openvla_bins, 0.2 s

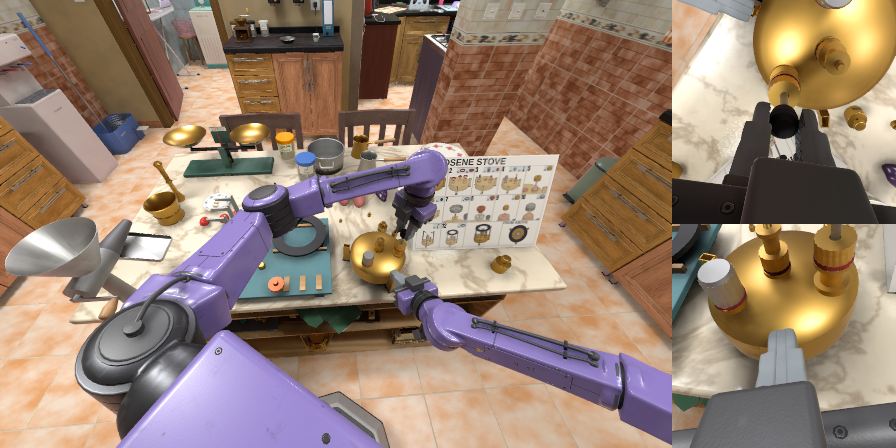R 166 146 680, -28 -29 91, 94 -25 21, 0. L 191 20 670, 0 65 76, -56 -63 54, 23. Base. Head 31 49. Camera 702, 0 -66 -75

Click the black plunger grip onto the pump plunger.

128 128 128 128 128 128 0 128 129 129 128 128 128 41 128 128 128 128 128
